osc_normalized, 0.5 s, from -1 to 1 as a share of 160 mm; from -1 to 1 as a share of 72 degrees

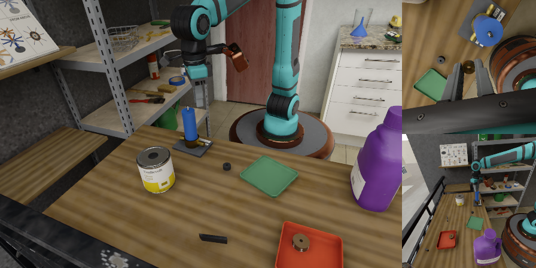R 625 -248 202, 0 0 -100, -86 -51 0, 18. Camera 1254 -1 542, -76 -31 -57, -31 95 -9

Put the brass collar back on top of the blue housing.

[-0.066, -0.168, -0.080, 0.000, 0.000, 0.000, 0.77]
